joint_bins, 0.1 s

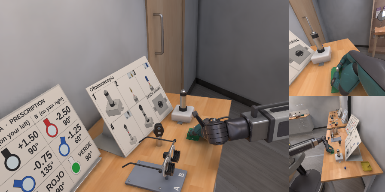R joints -47 87 41 -59 -94 159, 557 258 18, 76 -6 -64, -8 -100 0, 0, tips 18 36 104, 19 56 103, 6 36 85, -9 31 77, -18 32 69. Torso joints 510. Base. Camera 125 1097 646, 57 -70 -44, -79 -61 -5

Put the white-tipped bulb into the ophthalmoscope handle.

128 128 128 128 128 128 0 129 129 128 128 128 128 128 127 126 128 128 127 128 128 127 128 128 128 128
